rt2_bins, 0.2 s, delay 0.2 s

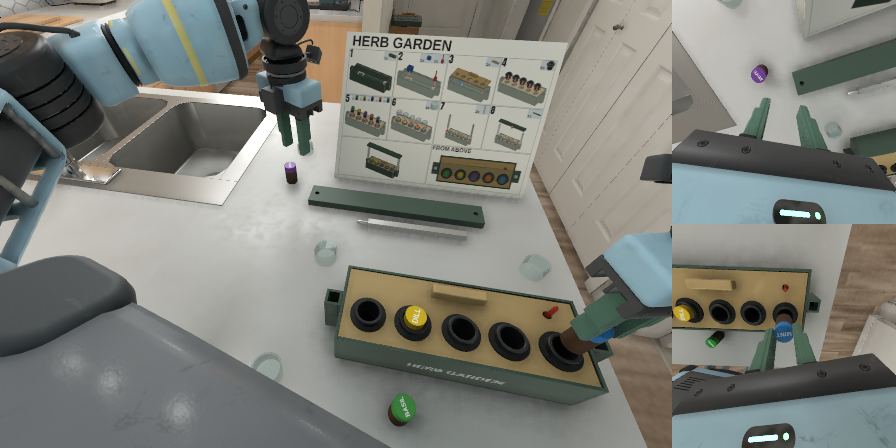R 399 -155 1061, 1 2 -100, 49 -87 -1, 24. L 582 318 1042, 0 -2 -100, -28 -96 2, 38. Base. Head 26 47. Camera 172 34 1342, 61 30 -73, 43 -90 0

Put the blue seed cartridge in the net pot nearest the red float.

0 128 128 128 128 128 128 255 132 135 110 127 127 129 166 128 128 128 128 128
